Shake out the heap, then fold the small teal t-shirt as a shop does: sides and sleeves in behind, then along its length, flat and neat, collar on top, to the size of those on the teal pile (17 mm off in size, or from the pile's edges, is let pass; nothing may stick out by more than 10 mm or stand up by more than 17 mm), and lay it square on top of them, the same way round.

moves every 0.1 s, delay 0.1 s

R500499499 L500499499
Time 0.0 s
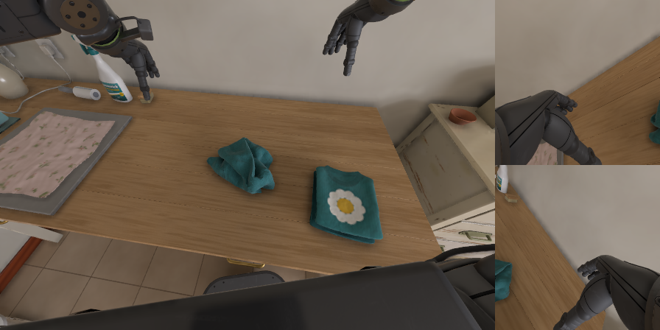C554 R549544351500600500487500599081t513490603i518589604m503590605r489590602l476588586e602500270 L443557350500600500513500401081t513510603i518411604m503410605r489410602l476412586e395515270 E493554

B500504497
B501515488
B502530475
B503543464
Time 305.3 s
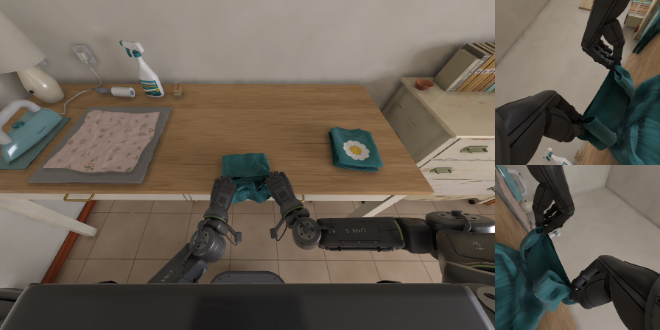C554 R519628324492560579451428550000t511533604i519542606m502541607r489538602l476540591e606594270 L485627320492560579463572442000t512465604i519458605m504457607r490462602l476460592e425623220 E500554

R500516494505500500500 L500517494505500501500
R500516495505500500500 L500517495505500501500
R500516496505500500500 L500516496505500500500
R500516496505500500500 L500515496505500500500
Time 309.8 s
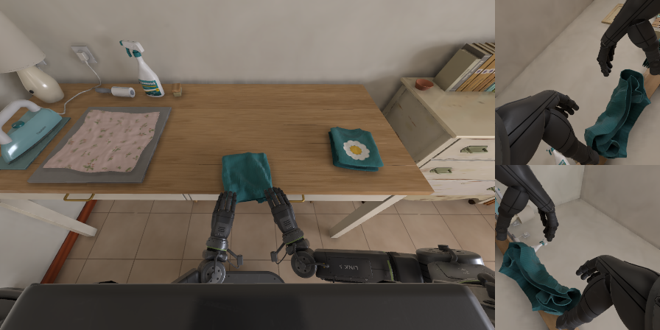C554 R521642312477546586469413538070t513498605i518581605m504581606r489581602l477581589e603605255 L486641308505545589478587457070t513503605i518420605m504419605r489419602l477419589e419620219 E500554

R501500495499498512500 L499500495501503488500
R501500496499498512500 L499501496501503488500
R501501497499498512500e499503495 L499501497501502488500
R501501497498497511500 L499501497501502489500
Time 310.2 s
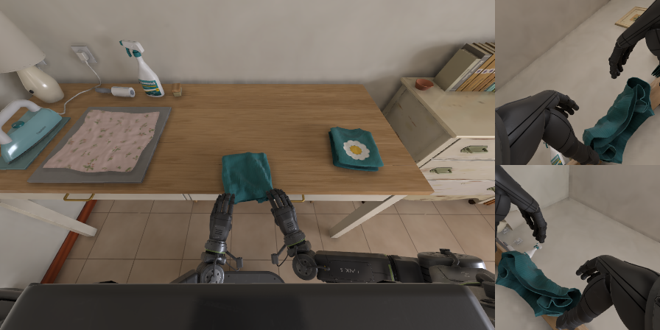C554 R521642310468543584480410539070t513498605i518581605m504581606r489581602l477581589e604606253 L487642307515543589489590459070t513503605i518420605m504419605r489419602l477419589e417619220 E500554

R501501498498498510500e498503492 L499501498500502490500
R500501498499498509500 L499501498500502491500
R500501499499498509500 L499501499500502492500
R500502499499498507500 L499501499501502493500
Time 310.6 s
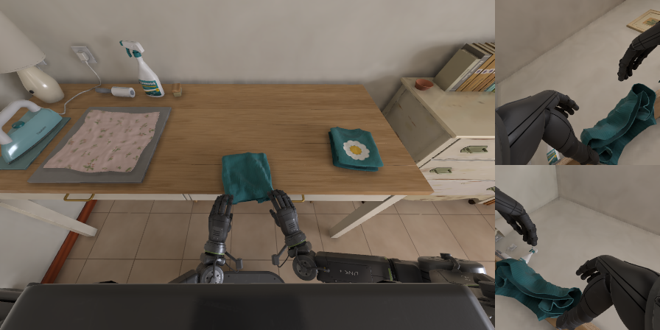C554 R521642310461540583490409540070t513498605i518581605m504581606r489581602l477581589e603607251 L486642306521540589499591459070t513503605i518420605m504419605r489419602l477419589e416619222 E500554

R500501499499499506500 L500501499501502494500
L500501499500501496500
R500500499500500502500
hold
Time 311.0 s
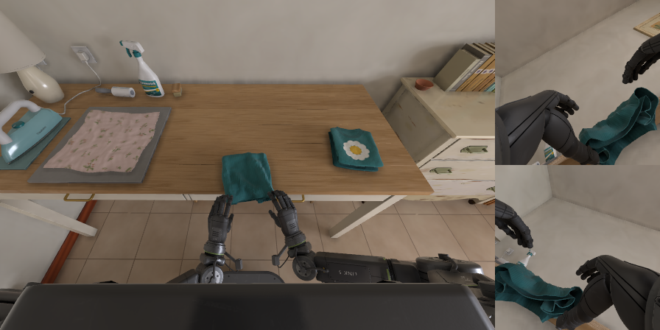C554 R521643310457539582495409541070t513498605i518581605m504581606r489581602l477581589e603607251 L486643306525538589503591460070t513503605i518420605m504419605r489419602l477419589e416619223 E500554

hold
hold
R502496499499500500500t500505500i500495500m500495500r500494500l500487503 L501500500500499500500t500496500i500505500m500505500r500505500l500504502
R505493498498499500500t500510500i500489500m500489500r500488500 L502501500
R508491497496499500500t500511500i500489500m500489500r500488500 L503503500500498501500
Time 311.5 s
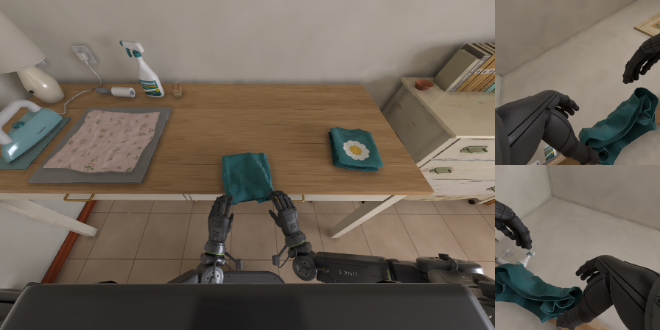C554 R521642310457539581496409541064t513501605i518577605m504578606r489577602l476573591e603607251 L487643306525539589504591459065t513500605i518422605m504422605r489422602l477421590e416619223 E500554

R509490496496499500500t500510500i500491500r500495500 L503504500500498501500t500498500i500502500m500501500
R510488497495499500500t500503500m500495500r500496500 L504504500499497502500t500490500i500506500m500503499
R510487497495499500500t500502500 L504504500499497501500t499500500i500501500m500501500
R511486497495499500500t500502500i500498500m500499500 L505504501499497502500t500501499i500498500m500499500
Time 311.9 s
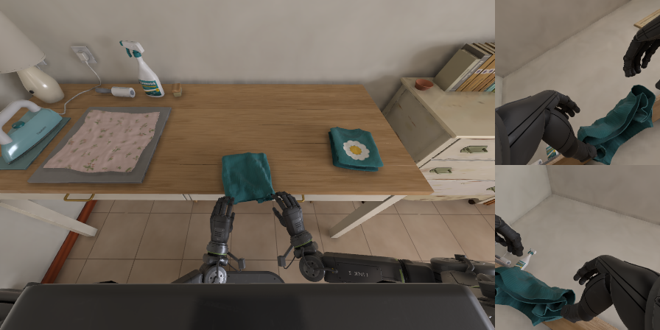C554 R524639309456543579495411546044t513510605i518566606m504567606r489568602l476568592e607603250 L488644307522539589504591459054t513494605i518428605m504426605r489424602l477423591e418620223 E500554

R511486497494499500500t501512498i500493499m500497499 L505504502499497502500
R512485497494499501500t500501500i500499500m500499500 L506504503499496502500t500501500m500499500
R512485498493498501500t500499500i500502500 L506505503499496502500
R513485499493498500500 L506505504498496502500
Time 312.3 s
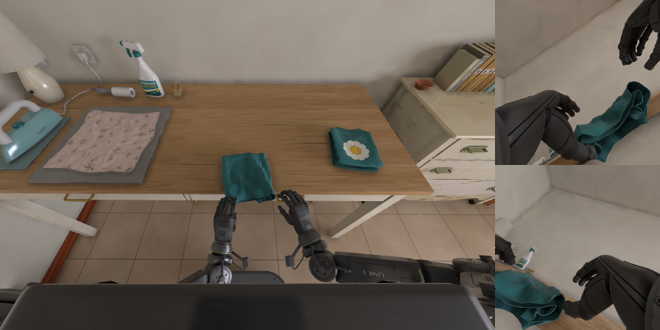C554 R528635308455549575495415552036t513516604i518563605m504565605r489567602l476568592e612598249 L490646307518541590503591458060t512497604i518425605m504424605r489424602l477423591e422622222 E500554

R512486499493498499500 L506504504498496502500
R512486500494497497500t500499500 L507504505498495502500
R511486500496496496500 L507504505499495502500
R511486501496496495500 L507504506499495502500
